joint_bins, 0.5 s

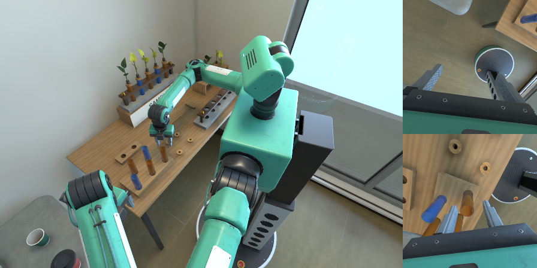R joints 81 24 -90 111 -100 90 -19, 478 -21 1016, 0 0 -100, -96 -29 0, 52. L joints 5 91 20 129 107 -108 42, 365 434 1221, 0 0 -100, 0 -100 0, 110. Torso joints 731. Base. Camera 66 548 1852, 23 -62 -75, -94 -35 0

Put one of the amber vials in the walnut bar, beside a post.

126 119 126 120 125 127 129 120 128 128 128 128 128 128 128 255 128 128 128 128
